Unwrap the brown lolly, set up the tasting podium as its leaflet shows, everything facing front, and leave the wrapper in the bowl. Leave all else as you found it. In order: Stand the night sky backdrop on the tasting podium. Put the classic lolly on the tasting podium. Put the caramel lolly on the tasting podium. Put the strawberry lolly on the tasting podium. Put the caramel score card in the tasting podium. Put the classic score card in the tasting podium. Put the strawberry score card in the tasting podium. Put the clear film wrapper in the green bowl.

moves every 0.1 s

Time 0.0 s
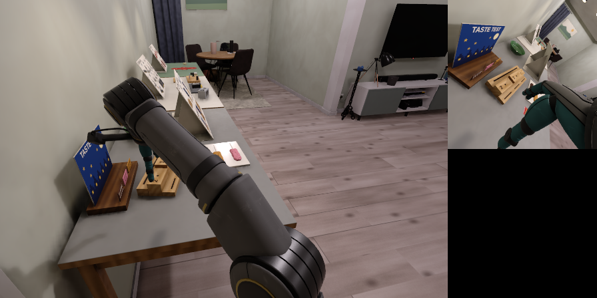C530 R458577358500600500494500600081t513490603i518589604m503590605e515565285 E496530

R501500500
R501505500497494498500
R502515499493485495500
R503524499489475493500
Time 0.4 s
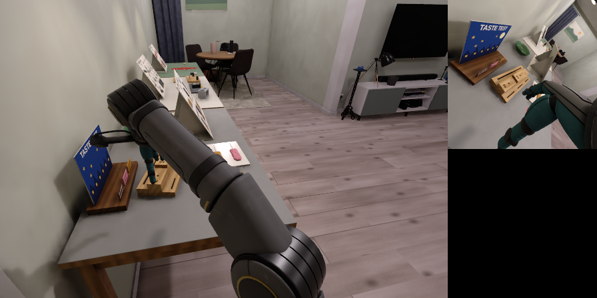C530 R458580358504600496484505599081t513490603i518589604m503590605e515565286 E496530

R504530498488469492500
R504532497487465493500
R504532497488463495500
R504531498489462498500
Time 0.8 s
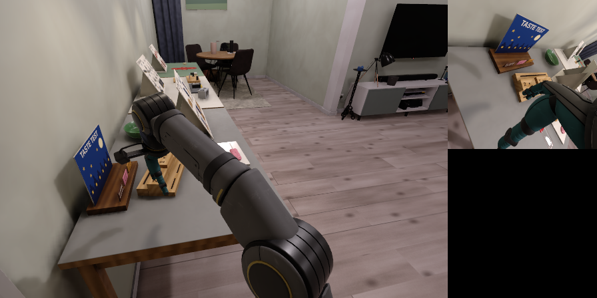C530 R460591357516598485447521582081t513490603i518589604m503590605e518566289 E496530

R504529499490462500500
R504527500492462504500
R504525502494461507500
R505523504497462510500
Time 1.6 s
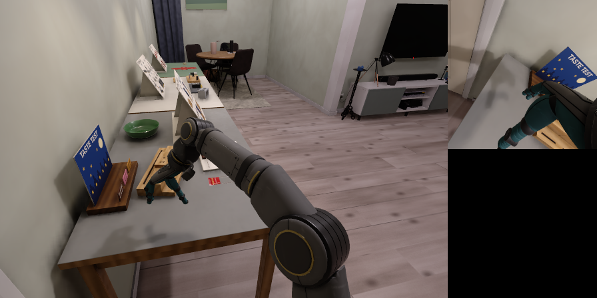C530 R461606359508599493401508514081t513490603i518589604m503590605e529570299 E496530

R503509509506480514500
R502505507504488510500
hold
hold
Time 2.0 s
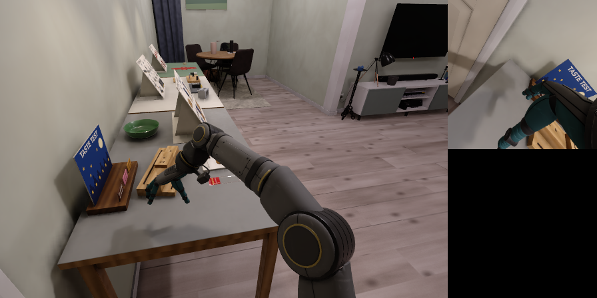C530 R461608362494600499400494495081t513490603i518589604m503590605e533572302 E496530

R501499500
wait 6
R501499500
R501497500
R501492500e502493501
R501487500e502487501
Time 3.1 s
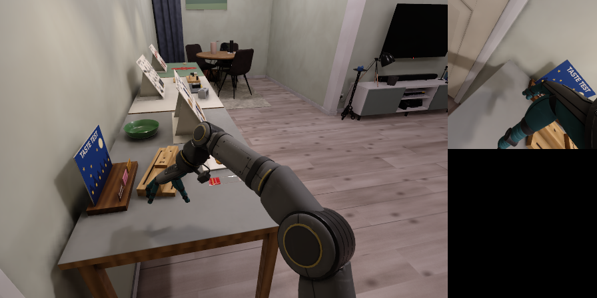C530 R462608362494600499400494495081t513490603i518589604m503590605e533572302 E496530

R501481500e502480501
R501477501e500477500
R501471501e499474500
R501467500e498473500
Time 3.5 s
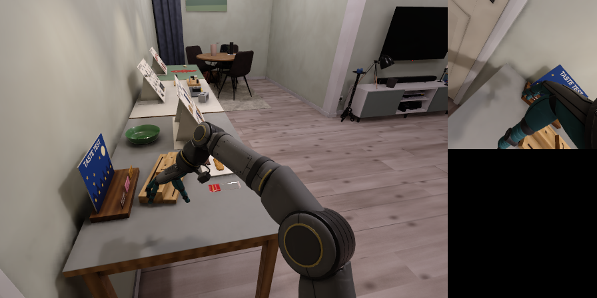C530 R462608362494600499400494495081t513490603i518589604m503590605e533574302 E496530

R501469500e499473500
R500470500e500474500
R500472500e500473500
R500472500e500473500
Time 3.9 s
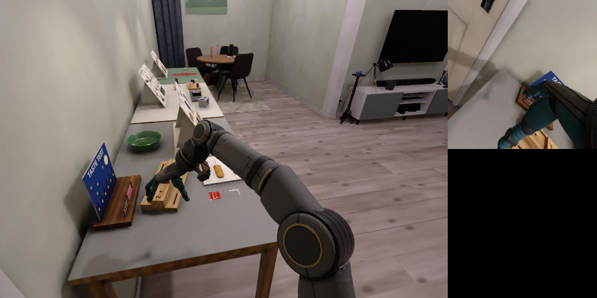C530 R462607362494600499400494495081t513490603i518589604m503590605e533574302 E496530

R501472500e500473499
R501474500e500473500
R501473500e500473500
R501473500e500473500
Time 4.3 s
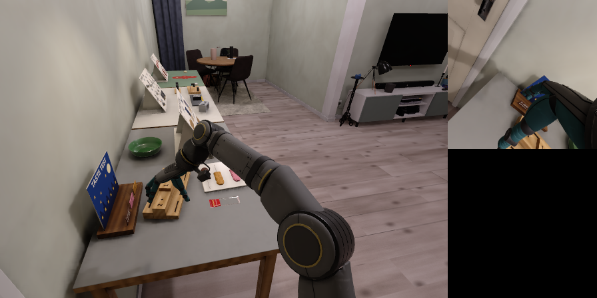C530 R462607362494600499400494495081t513490603i518589604m503590605e533573302 E496530

R501473500e500473500
R501473500e500473500
R501472500e500473500
R501473500e500473500
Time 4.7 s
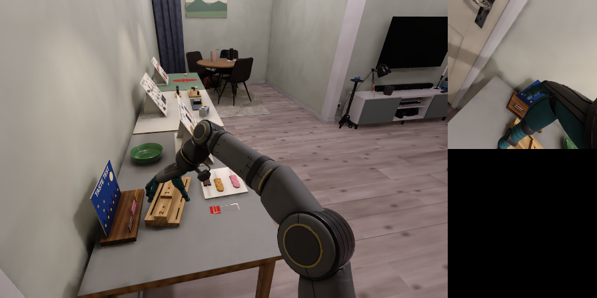C530 R462606362494600499400494495081t513490603i518589604m503590605e533573302 E496530

R500473500e500474500
R500474500e500474500
R500473500e500474500
R501473500e500474500
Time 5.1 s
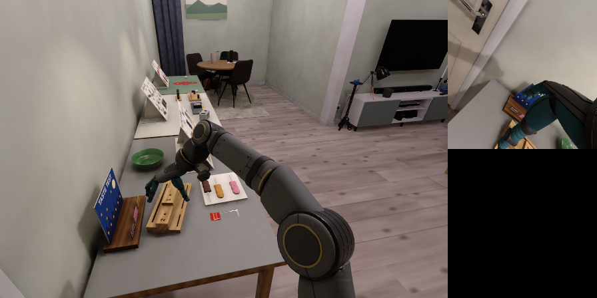C530 R462607362494600499400494495081t513490603i518589604m503590605e533573302 E496530

R501474500e500474500
R501474501e501474500
R501473501e500473500
R501472501e500473500
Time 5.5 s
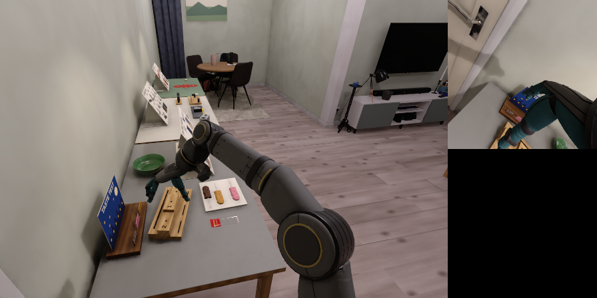C530 R462607362494600499400494495081t513490603i518589604m503590605e533574302 E496530

R501474500e501473500
R501477500e502473500
R501483500e502476500
R501488500e501484499
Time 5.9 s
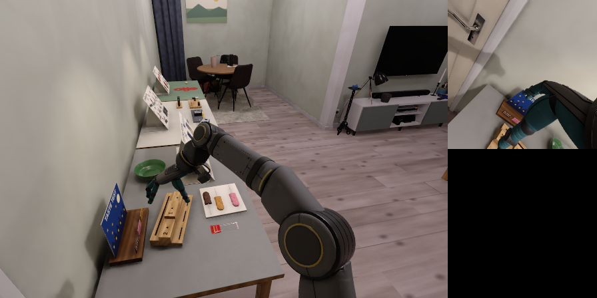C530 R462608362494600499400494495081t513490603i518589604m503590605e534573302 E496530

hold
hold
hold
B501501500
B507505503
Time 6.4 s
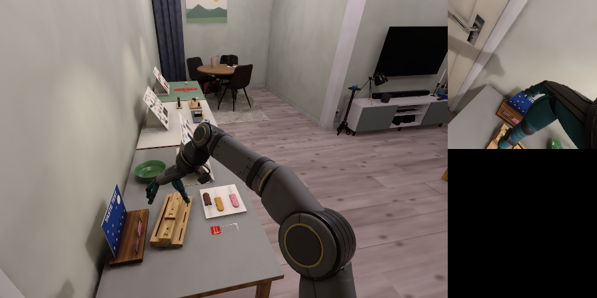C530 R462608362494600499400494495081t513490603i518589604m503590605e534572302 E496530

B517514509
B528524515
B538532520
B545538524
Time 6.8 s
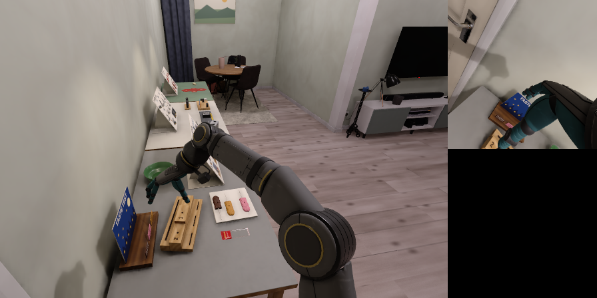C530 R461608362494600499400494495081t513490603i518589604m503590605e533572303 E496530

B549542526
B550543527
B548541526
B544537523
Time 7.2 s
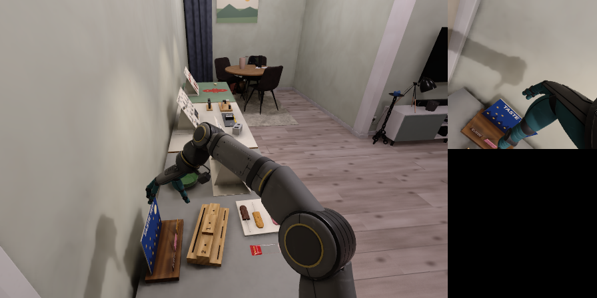C530 R462608362494600499400494495081t513490603i518589604m503590605e534572302 E496530

B536531519
B526522514
R502498499501500500500 B514512508
hold
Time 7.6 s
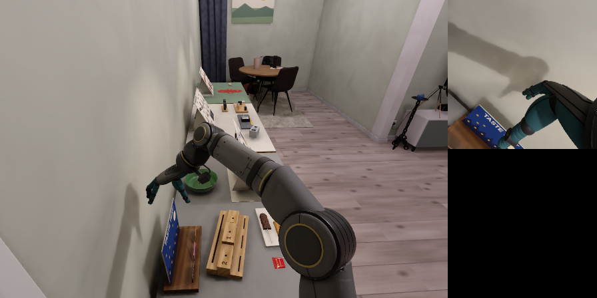C531 R462608362495600499400495495081t513490603i518589604m503590605e535572301 E496530

R503498498
hold
hold
hold
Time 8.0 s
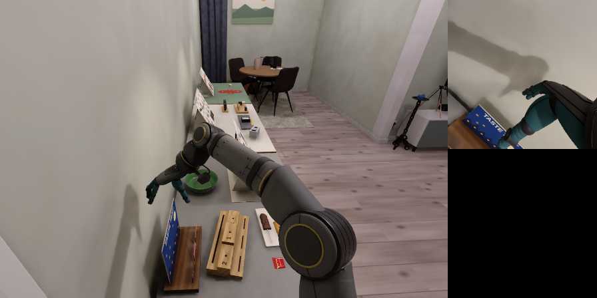C530 R462608362495600499400495495081t513490603i518589604m503590605e534572302 E496530

hold
R500507509499499501500t500503501i500497501m500497500
R498516519498499501500t500509501i500491501m500491500
R492531530497500501500t500512501i500489501m500488500
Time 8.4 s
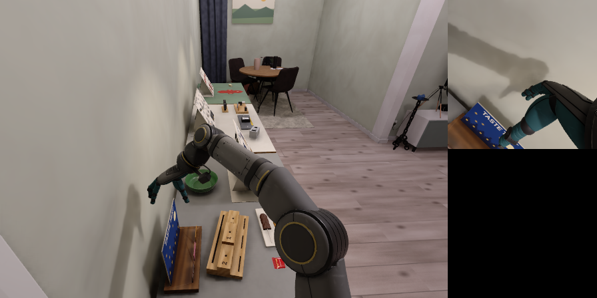C530 R461611365494600498400494494076t513495605i518583606m503584605e533575305 E496530

R486541533498503501500t500512500i500488500m500488500
R482547528501503500500t500511500i500490500m500488500
R483546520503501499500t500511500i500489500m500488500
R488537511t500507500i500493500
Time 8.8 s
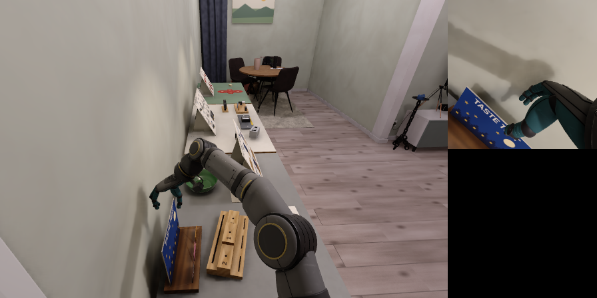C530 R455627374494600498400494496048t513508605i518569606m503569605e526586313 E496530

R494526505t500509500m500498500
R499513501t500501500m500498500
R501505500t500503500i500496500m500496500
Rt500506499i500494499m500496499
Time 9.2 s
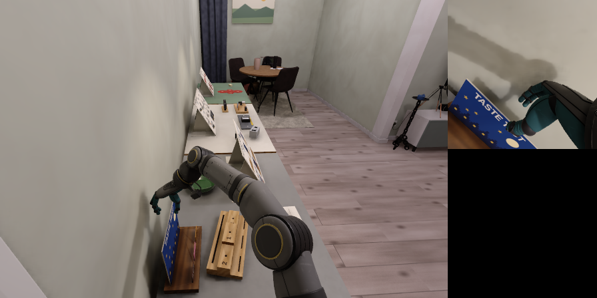C530 R454632375495600499400495496040t513513605i518566605m504565605e526588314 E496530

Rt501518497i500487498m500493499
Rt500501500i500499500m500499500
hold
hold
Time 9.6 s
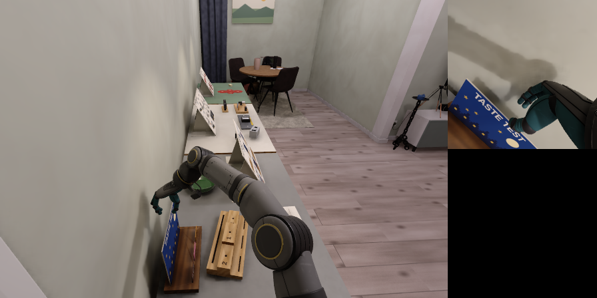C530 R454632375495600499400495496033t513517604i518562605m504563605e526588314 E496530

R500510498t500501500i500498500m500498500
R499520497t500504500i500495500m500495500
R498527496
R499525497t500504500i500496500m500495500
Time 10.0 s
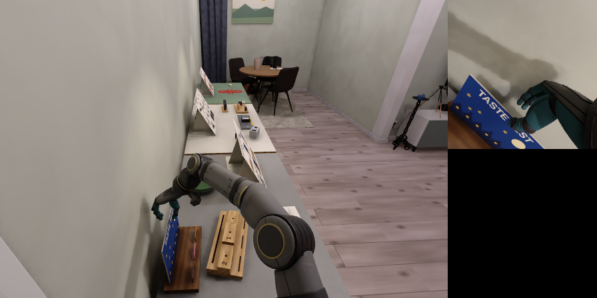C530 R454639374495600499400495496026t513520604i518558605m504559605e527588314 E496530

R500522498m500499500
R500519499t500501500m500498500
R500515500t500502500i500498500
R501510500t500506499i500496499m500497500
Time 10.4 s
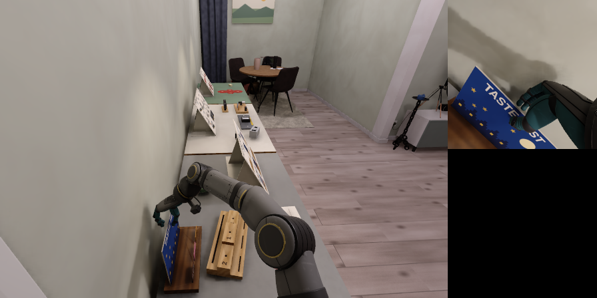C530 R454645374495600499400495496022t513522604i518556605m504557605e527590315 E496530

R501505500t500501500i500501500m500499500
Rt500499500i500501500
Rm500501500
Rt500501500i500498500m500497500
Rt500504500i500496500m500495500
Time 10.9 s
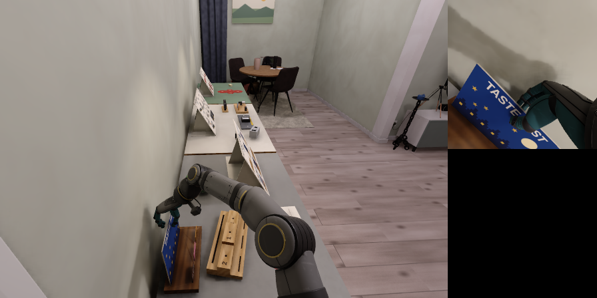C530 R454646374495600499400495496021t513523604i518556605m504556605e528590315 E496530

hold
Rt500504500i500496500m500495500
Rt500504500i500496500m500495500
Ri500496500m500495500
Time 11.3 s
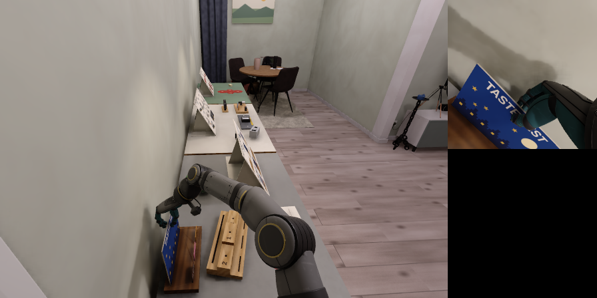C530 R454646374495600499400495496011t513527604i518552605m504550605e528590315 E496530

Rt500504500i500496500m500495500
Rt500504500i500496500m500495500
Ri500495500m500495500
Rt500499500i500495500
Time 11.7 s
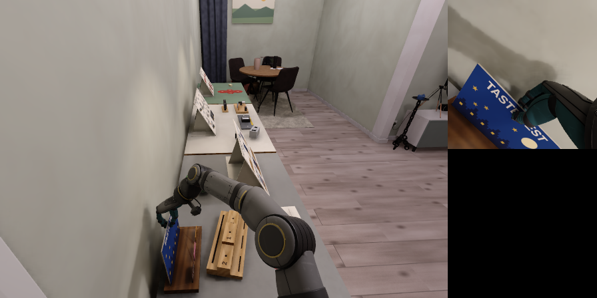C530 R454646374495600499400495496002t513531605i518546605m504544606e528590315 E496530

Rt500501500m500499500
Rt500506499i500499499m500499499
Rt501511497i500497498m500498498
Rt501512496i499496498m500497498
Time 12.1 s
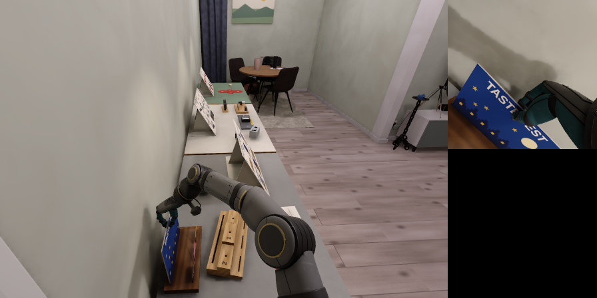C530 R454646374495600499400495496000t513531605i518544605m503544606e528590315 E496530

R501499500i499495498m500496498
R501494500i499494498m500494498
R500488500
R500482500
R500479500t501511496
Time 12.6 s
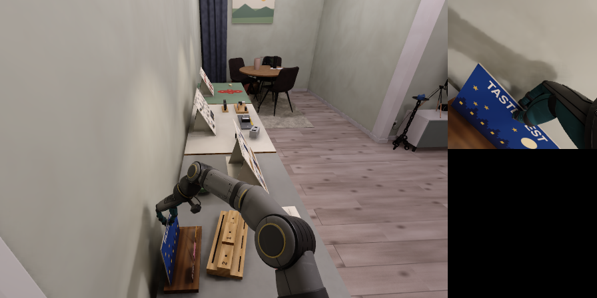C530 R454643374495600499400495496000t513532604i517543605m503543606e527589315 E496530

R501474500
R501471500
R502471500
R502476500
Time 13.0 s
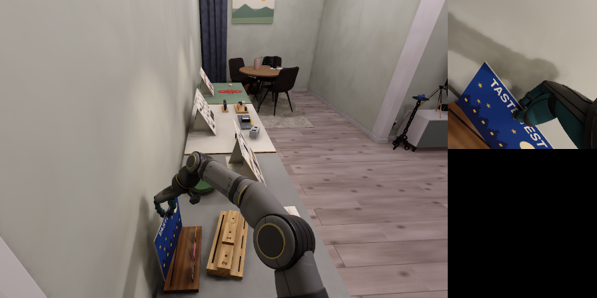C530 R454635374495600499400495496000t513532604i517544605m503542606e526587314 E496530

R501485500
hold
hold
hold
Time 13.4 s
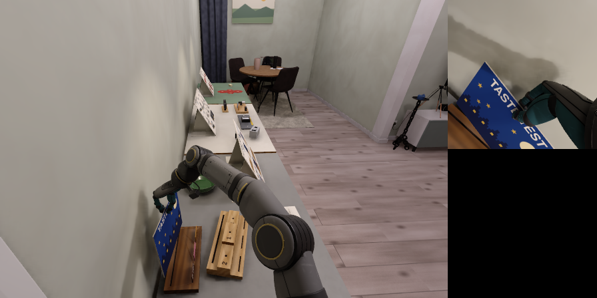C530 R454631374495600499400495496000t513532604i517544605m503542606e526587313 E496530

R516495506500501499500
R532490513501502499500
R550485520501503499500
R558482523502504500500t499511496i500494497
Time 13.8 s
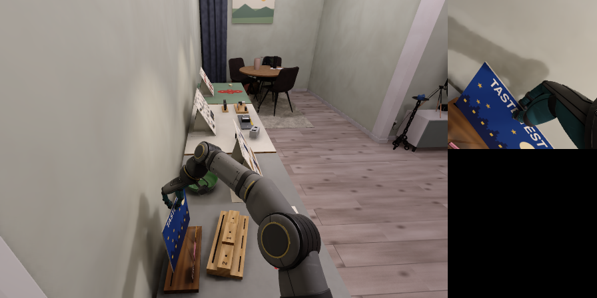C530 R462628377495600500400495498000t513532604i517544605m503542606e529586313 E496530

R562481524503504501500
R562482524504505501500
R558486522505504502500
R551492519505504502500
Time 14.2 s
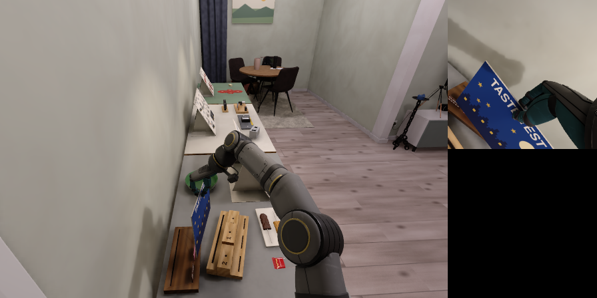C530 R483622386494600504400494503000t513532604i517544605m503542606e538584313 E496530

R538505513
R524517508
R513526503
R506527501
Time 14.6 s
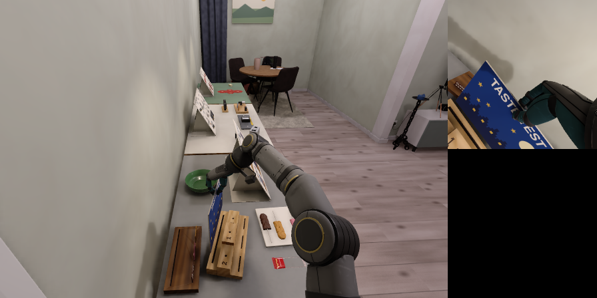C530 R493626389493599508400492504000t513532604i517544605m503542606e544585312 E496530

R504522499
R502515499501500500500
hold
R501503500
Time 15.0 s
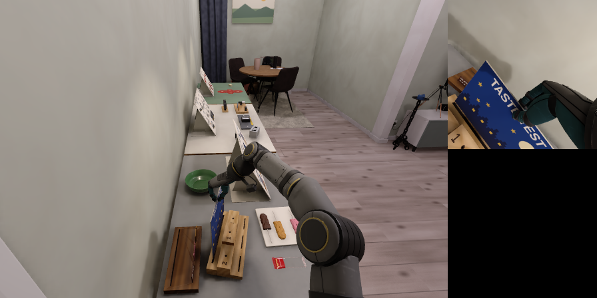C530 R494633389493599508400493505000t513532604i517544605m503542606e546585312 E496530

hold
hold
hold
R499502498501500500500
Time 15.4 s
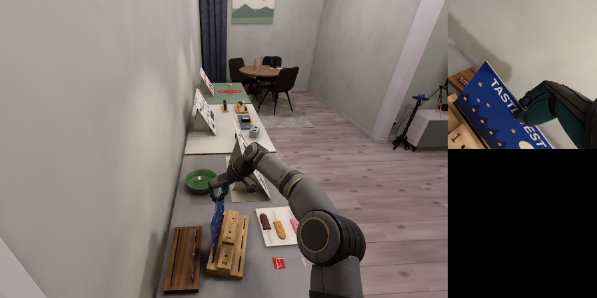C530 R494633389493599508400493505000t513532604i517544605m503542606e546585312 E496530

R499504497502500499500
R498506497
R499506498502500499500
R499506499
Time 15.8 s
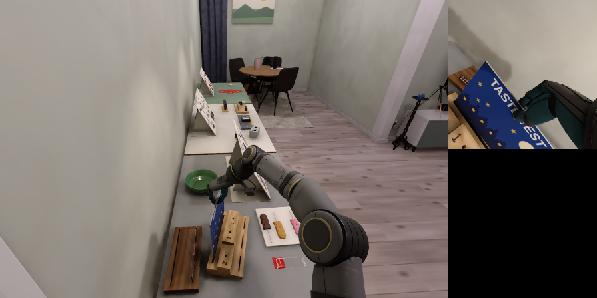C530 R493635388494599510400493504000t513532604i517544605m503542606e546584311 E496530

R500504500
R500502500i500495498m501495497
hold
hold
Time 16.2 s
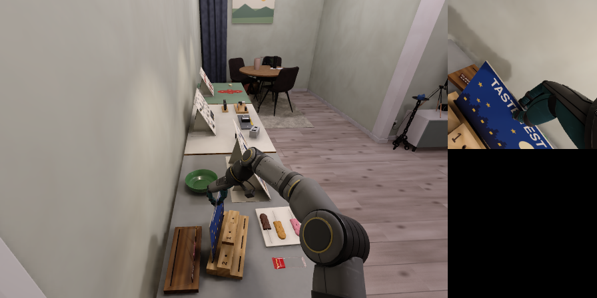C530 R493636388494599511400494504000t513532604i518544605m503542605e546583311 E496530

hold
hold
R501500500501501500500
R502502500
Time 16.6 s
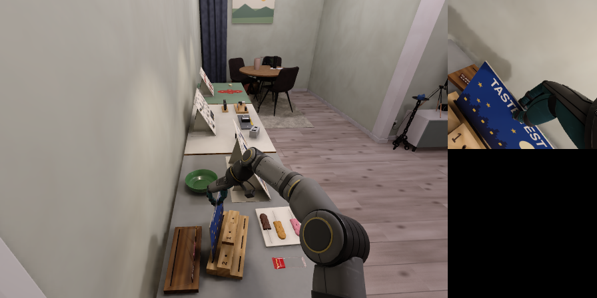C530 R493636388494599511400494505000t513532604i518544605m503542605e546583311 E496530

R501504500
R500505500
R499506500
R500506499
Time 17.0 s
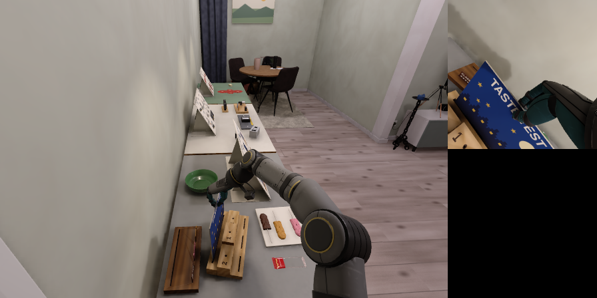C530 R493638388494599512400494505000t513532604i518544605m503542605e547583311 E496530

R501504498
R501502496
R500501495
R500501495
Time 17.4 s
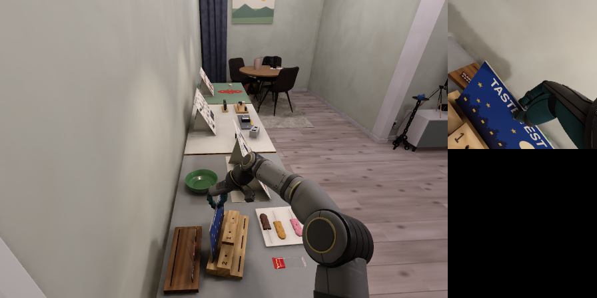C530 R493639388494599512400494505000t513532604i518544605m503542605e548583310 E496530

R500502497
R500503499
R501504501
R501505502499500501500
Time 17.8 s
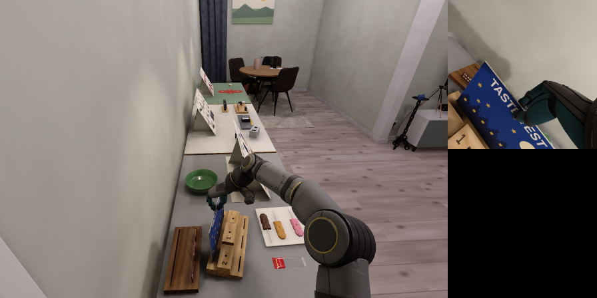C530 R493640387494599512400494505000t513532604i518544605m503542605e548583310 E496530

R501504503498500501500
R501504504
R501504505497500500500
R502504506
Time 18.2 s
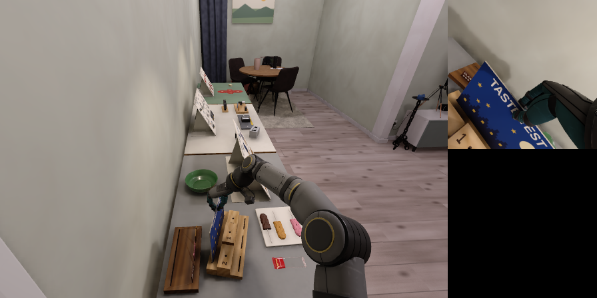C530 R493642388493599510400493505000t513532604i518544605m503542605e547585312 E496530

R502504505497500500500
R502504505498500501500
R501504504498500501500
R500504504498500501500
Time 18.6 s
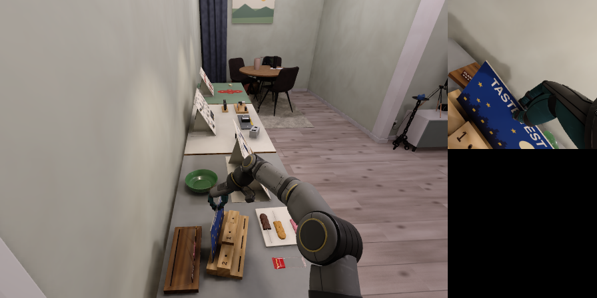C530 R493643390493600507400492506000t513532604i518544605m503542605e546588314 E496530

R501504504
R501504504498500500500
hold
hold
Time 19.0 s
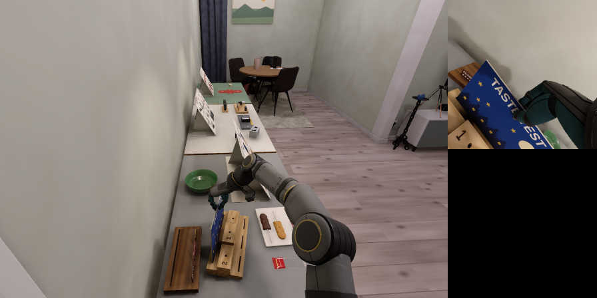C530 R494644391492600505400492506000t513532604i518544605m503542605e545591316 E496530

hold
R500500500
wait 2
R501500500
R500499500
hold
R500500500
